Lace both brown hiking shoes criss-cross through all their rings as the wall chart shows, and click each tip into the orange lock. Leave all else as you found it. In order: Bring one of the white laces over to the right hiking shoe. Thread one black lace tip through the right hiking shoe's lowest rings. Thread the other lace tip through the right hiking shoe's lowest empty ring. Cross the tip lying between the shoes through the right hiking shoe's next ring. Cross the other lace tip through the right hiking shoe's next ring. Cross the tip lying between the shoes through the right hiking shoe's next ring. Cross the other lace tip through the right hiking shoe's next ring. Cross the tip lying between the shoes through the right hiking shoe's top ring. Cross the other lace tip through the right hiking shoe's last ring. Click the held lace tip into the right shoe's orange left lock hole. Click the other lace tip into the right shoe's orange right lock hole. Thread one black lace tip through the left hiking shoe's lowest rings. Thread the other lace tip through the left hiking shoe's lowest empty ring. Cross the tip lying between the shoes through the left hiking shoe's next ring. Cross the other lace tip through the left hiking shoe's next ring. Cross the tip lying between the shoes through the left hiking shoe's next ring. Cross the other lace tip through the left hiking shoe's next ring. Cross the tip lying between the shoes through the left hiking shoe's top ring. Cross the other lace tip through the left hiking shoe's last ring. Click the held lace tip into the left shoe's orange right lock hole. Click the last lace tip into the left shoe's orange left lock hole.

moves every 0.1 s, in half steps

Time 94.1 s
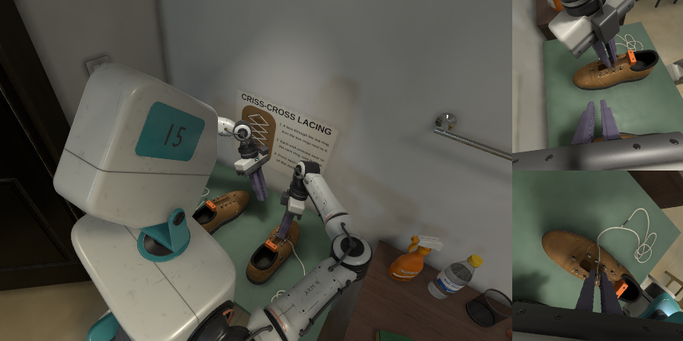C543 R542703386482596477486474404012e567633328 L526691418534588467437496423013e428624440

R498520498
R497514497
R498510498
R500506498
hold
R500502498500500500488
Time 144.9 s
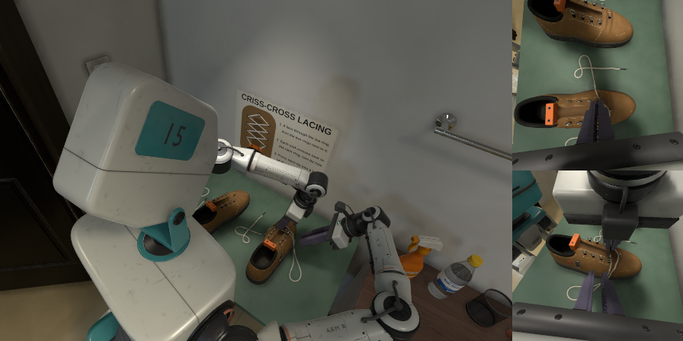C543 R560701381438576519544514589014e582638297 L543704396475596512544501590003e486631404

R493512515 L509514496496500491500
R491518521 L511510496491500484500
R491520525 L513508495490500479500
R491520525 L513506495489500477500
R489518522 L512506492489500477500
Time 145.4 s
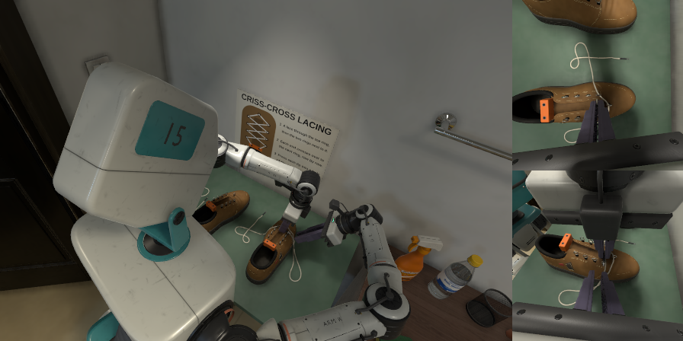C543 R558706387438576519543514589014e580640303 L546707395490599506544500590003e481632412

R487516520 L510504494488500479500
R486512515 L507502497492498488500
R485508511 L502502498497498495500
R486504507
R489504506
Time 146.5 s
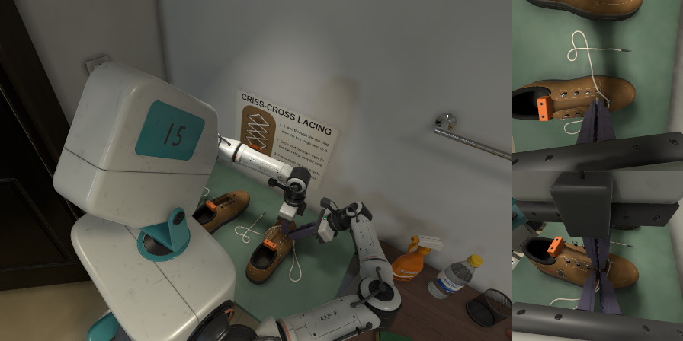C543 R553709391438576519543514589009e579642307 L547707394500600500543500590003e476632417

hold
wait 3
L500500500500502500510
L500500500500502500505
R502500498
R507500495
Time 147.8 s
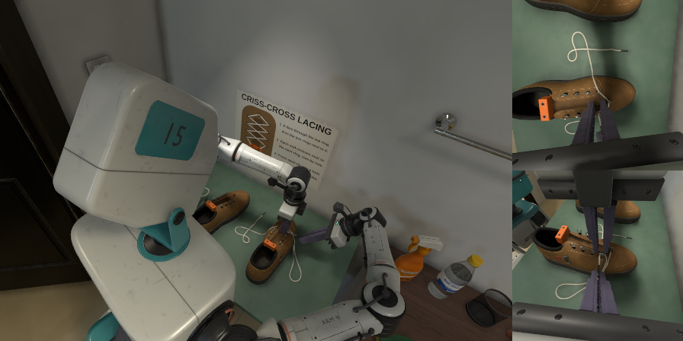C543 R563707386438576519543514589003e580642304 L547706394500600500544500590012e476632418

R535446481500502500500 L479468510497502495500
R521412488502506500500 L463462521494506490500
R504384493506508501500e506444464 L442460530489510483500
R491366494509512504500e504440452 L430460538486510479500e386488573
R480356496511514506500 L428462538486512479500e380494562
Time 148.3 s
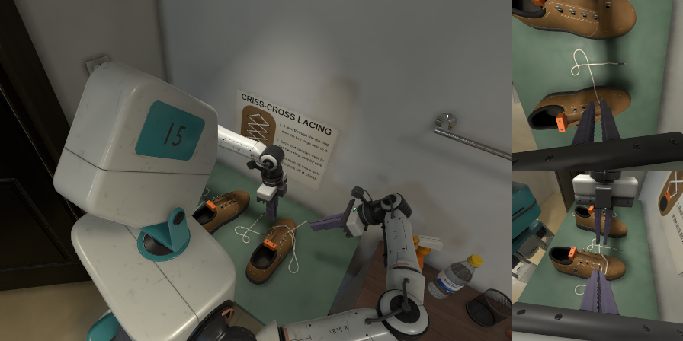C543 R566678383439574528551509586003e582631295 L533696402515599491551500586012e456627432

R479352495513516507500 L441470528489510483500
R478352497513516507500 L461482520492506490500
R478352497512516509500 L481490510495504495500
R478352497512514509500
R478350497514514509500
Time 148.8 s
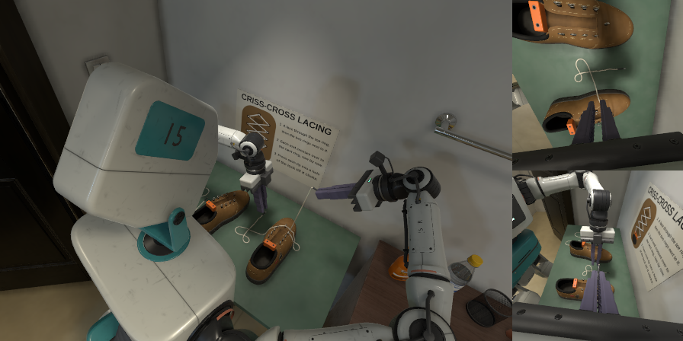C543 R559637382440565546563503578003e580618283 L525692405522596486555500584012e439628439

R478350497514514509500
R478352499514514509500e480452487
R478358499512514509500e477450495
R480370500510512508500e477456503
R484392499508508508500e479462512
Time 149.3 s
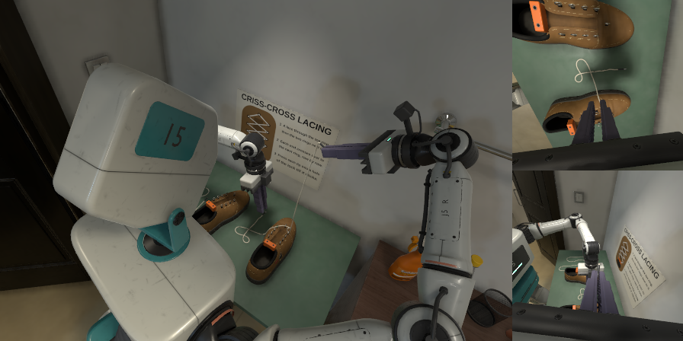C543 R554598381442555560572500569003e574605281 L525692405522597486555500584012e440628439

R490424500 L500500502
R494454501
R496478501 L500500500
hold
hold
hold
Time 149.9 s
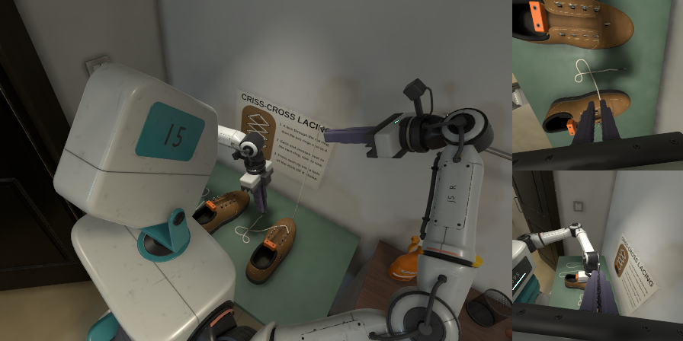C543 R552589381442553561573500569003e571600284 L525692405522597486554500584012e439628439

hold
hold
hold
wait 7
R518504494500500500508 L500508510499486504514
R542510487 L502516521498468510500
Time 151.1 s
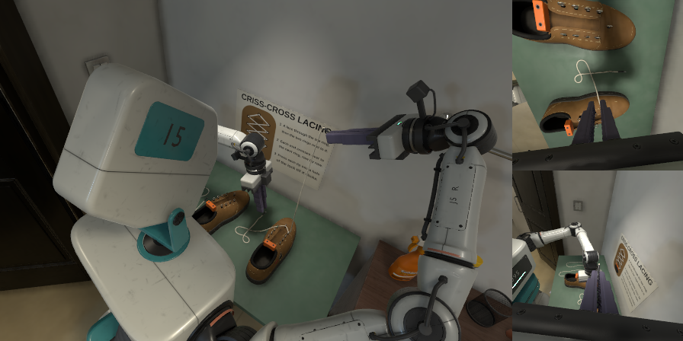C543 R554590381442553561573500569003e571600284 L525693406521597486551501586012e440629439

R577522476 L503532531495444515500
R603532469500500498500 L505546542493422521500
R603544471505494489500 L506558546495410521500
R584558482508486475500 L509564543497404522500e539508488
R549578500512470455500 L511566543500402520500e544508485
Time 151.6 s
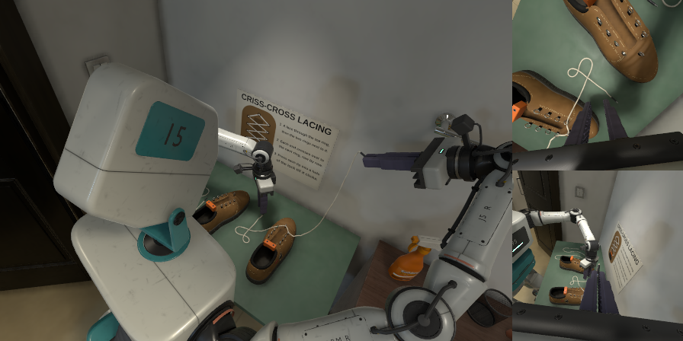C543 R579602374444558560566487574004e574605288 L527708418508599494470509595026e447631437

R518596518518456438500 L513566542504404517500
R500604527519446432500 L514568538505418513500
R494604527517440432500 L512562529506436510500
R489604530516434434500 L506548518505460505500
R487606532514430436500 L502532509502484500500
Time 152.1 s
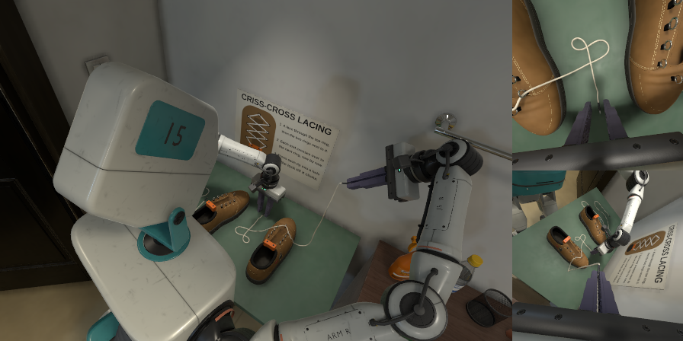C543 R579628381457578545506453588004e576610292 L530723426500600500422500562026e458637432

R485606532509426439500 L502516502500496500500
R485606530506424444500e497512534
R491606525503420449500 L500500500
R499608516502418453500
R514612503499414457500
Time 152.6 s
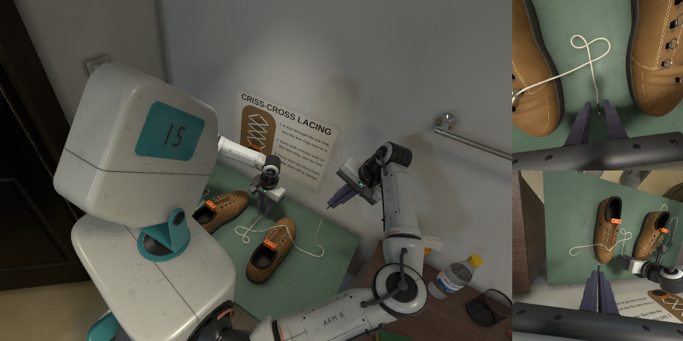C543 R576658388477594524425467557004e576615301 L530725426500600500420500561026e458638432

R532614486498412463500
R549616472497410469500
R559616464494410472500
R562610469493414476500
R562602481494418480500
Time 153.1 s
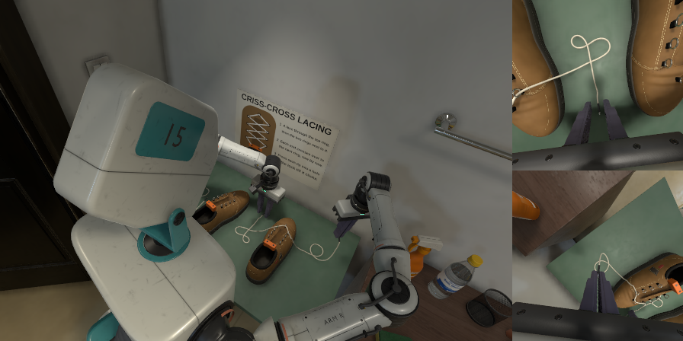C543 R591693381494600506404496471004e579628303 L530725426500600500420500561026e458638432

R556596504495424487500e495536534
R545590528494430490500
R527584545495436493500
R509582553499442496500
R490574553501458496500
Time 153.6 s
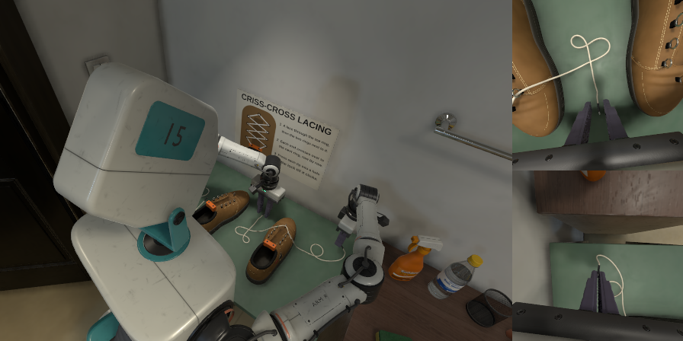C543 R599717390499600499438499421004e573640319 L530725426500600500420500561026e458638432

R474562545501476496500
R465544537502490498500
R463528531
R461518526
R462510524
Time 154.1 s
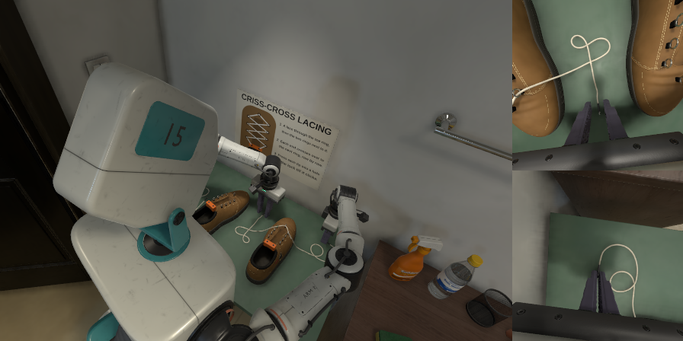C543 R590726398500600500444500417005e567646328 L530725426500600500420500561026e458638432

R473506519500500500508
R483502511500500500522
R493500505
hold
hold
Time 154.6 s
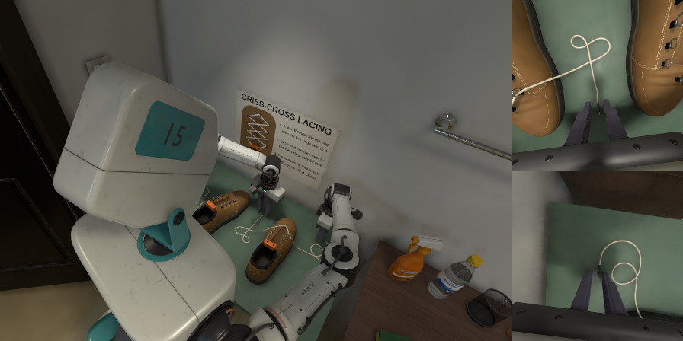C543 R586727401500600500444500417027e565647330 L530725426500600500420500561026e458638432

hold
hold
hold
hold
hold
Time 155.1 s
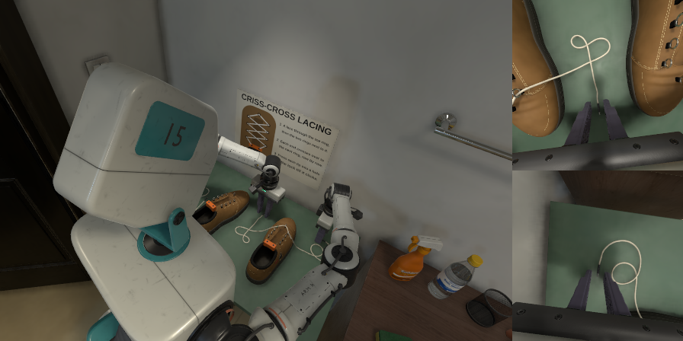C543 R586727401500600500444500417027e565647330 L530725426500600500420500561026e458638432

hold
hold
hold
hold
hold
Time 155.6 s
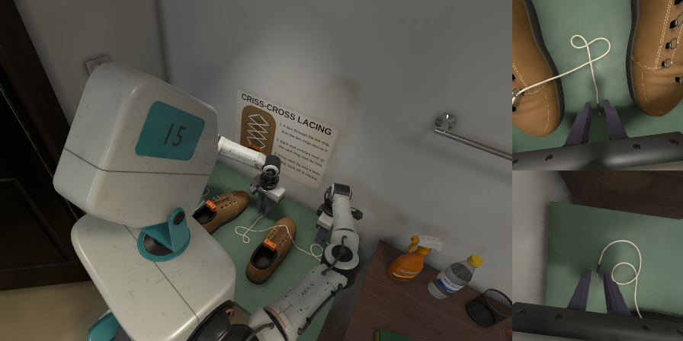C543 R586727401500600500444500417027e565647330 L530725426500600500420500561026e458638432

hold
hold
hold
hold
hold
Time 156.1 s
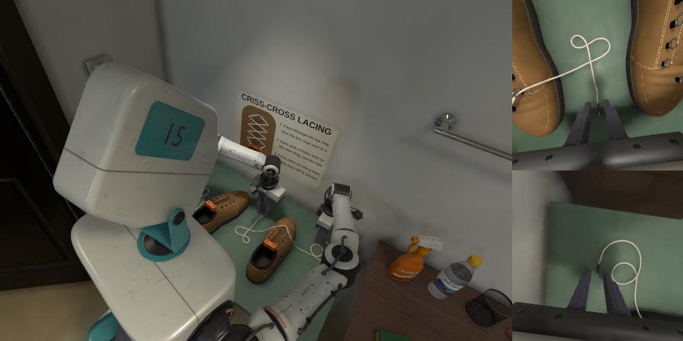C543 R586727401500600500444500417027e565647330 L530725426500600500420500561026e458638432

hold
hold
hold
hold
hold
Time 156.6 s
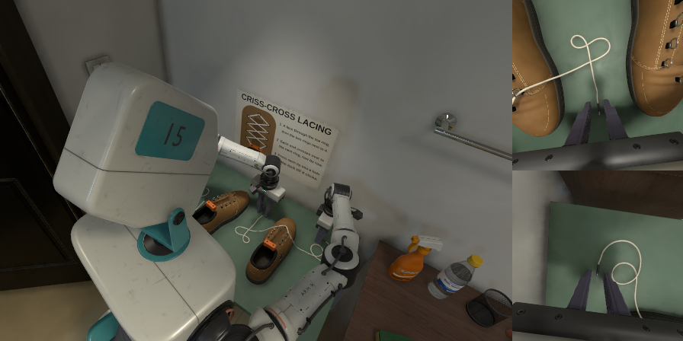C543 R586727401500600500444500417027e565647330 L530725426500600500420500561026e458638432

hold
hold
hold
hold
hold
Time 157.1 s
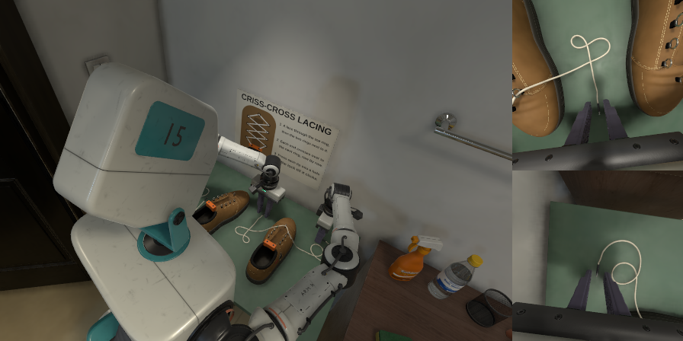C543 R586727401500600500444500417027e565647330 L530725426500600500420500561026e458638432

hold
hold
hold
hold
hold
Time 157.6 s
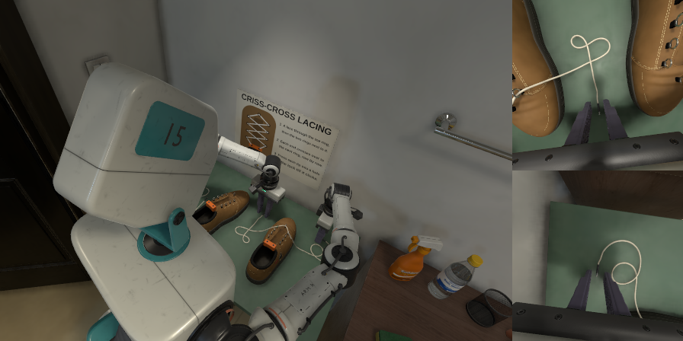C543 R586727401500600500444500417027e565647330 L530725426500600500420500561026e458638432

hold
L500502500
L497508497
L493514494
L493514494
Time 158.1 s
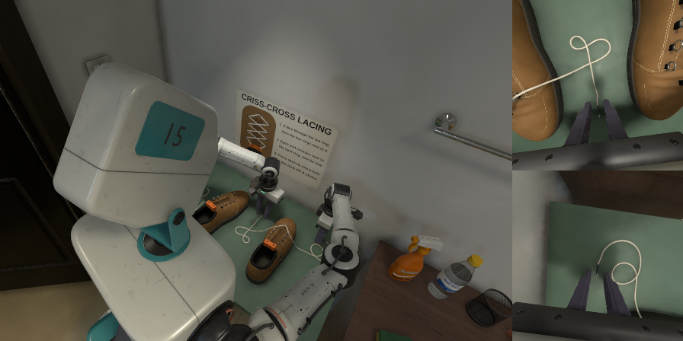C543 R586727401500600500444500417027e565647330 L529727425500600500420500561026e457639433

L497512497
hold
hold
L500502500500500500474
hold
hold
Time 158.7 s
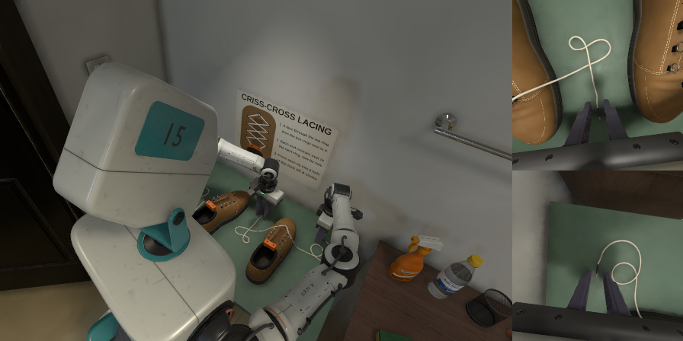C543 R586727401500600500444500417027e565647330 L529728425500600500420500561023e457639433

hold
hold
hold
hold
hold
R500486500502506502500 L500486500500506500500
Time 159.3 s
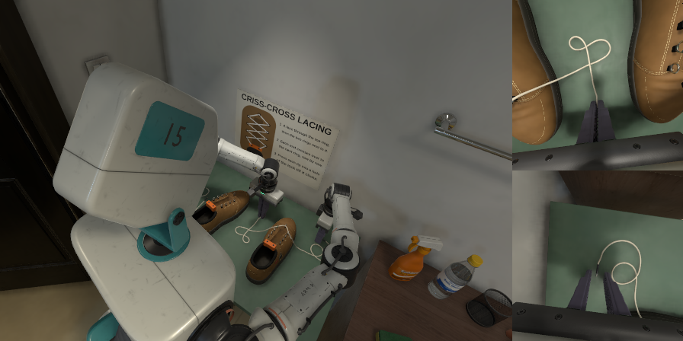C543 R586727401500600500444500417027e565647330 L529728425500600500420500561003e457639433

R502470502501516504500 L498468500502516500500
R502454500502542509500 L497442497503540503500
R500444500503566513500 L493426494503564505500
R497444495502582519500 L491420486503584507500
R492448490499592522500 L489424477501596506500
